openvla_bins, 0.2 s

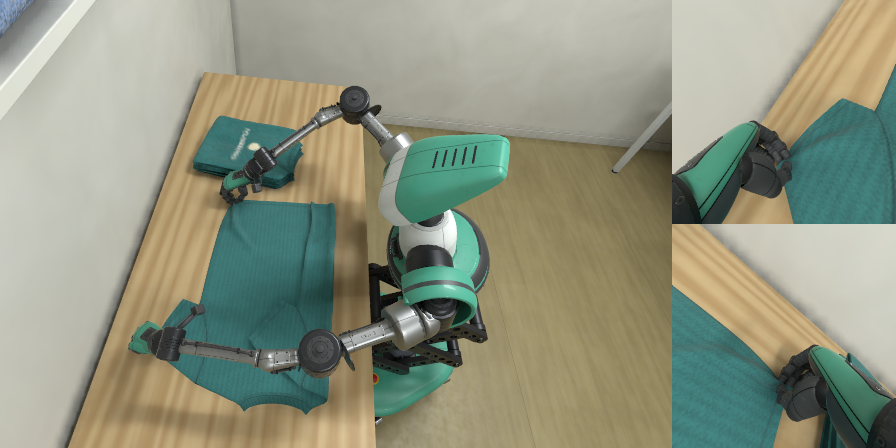R -345 -78 1439, -11 61 79, -99 -6 -9, 1, tips 17 45 118, 20 59 123, 4 63 123, -13 65 122, -28 67 109. L -470 322 1111, -13 60 79, 85 48 -23, 5, tips 17 -44 118, 20 -62 123, 4 -66 123, -12 -68 122, -28 -70 109. Base. Camera 1134, 11 -61 -79

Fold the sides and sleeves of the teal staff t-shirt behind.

129 128 128 128 128 128 0 128 128 129 128 126 127 128 126 128 128 126 128 128 125 128 130 129 128 128 128 128 0 128 126 128 128 131 128 128 130 128 128 131 128 128 131 128 128 128 128
